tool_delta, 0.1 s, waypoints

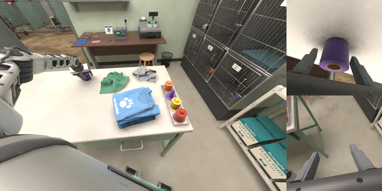R 470 340 -45, 1 69 72, 100 0 -1, 67. L -443 453 606, -18 86 49, -94 0 -35, 72. Base. Head 20 49. Camera 1326, 0 75 66, 100 0 0

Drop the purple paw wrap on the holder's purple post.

R500500500500500500500 L501500501500500501500 B500500500 E499500
